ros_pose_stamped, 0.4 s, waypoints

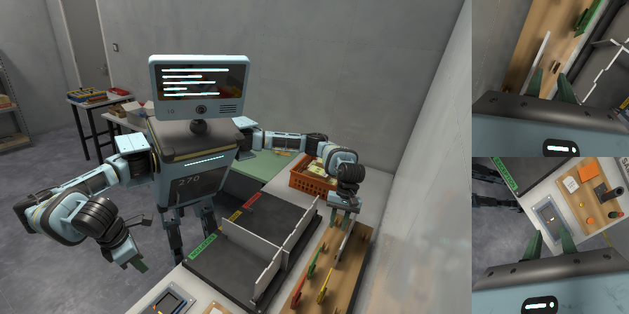R 465 -332 290, -2 34 -94, 100 7 0, 34. L 585 338 220, 15 -19 -97, -78 -62 0, 30. Base. Camera 992 -377 885, -74 47 -48, 51 86 4
right_pose: {position: {x: 0.4649, y: -0.3319, z: 0.2904}, orientation: {x: -0.673, y: -0.719, z: -0.120, w: 0.127}}
right_gripper: {position: 0.0339}
left_pose: {position: {x: 0.5847, y: 0.3380, z: 0.2196}, orientation: {x: 0.894, y: -0.431, z: 0.111, w: 0.052}}
left_gripper: {position: 0.0297}
base: {forward: 0.0000, left: 0.0000, turn_left: 0.000}

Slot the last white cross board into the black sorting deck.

right_pose: {position: {x: 0.4650, y: -0.3320, z: 0.2906}, orientation: {x: -0.673, y: -0.719, z: -0.120, w: 0.127}}
left_pose: {position: {x: 0.6080, y: 0.3787, z: 0.2183}, orientation: {x: 0.834, y: -0.540, z: 0.094, w: 0.063}}
base: {forward: -0.0002, left: -0.0001, turn_left: 0.000}
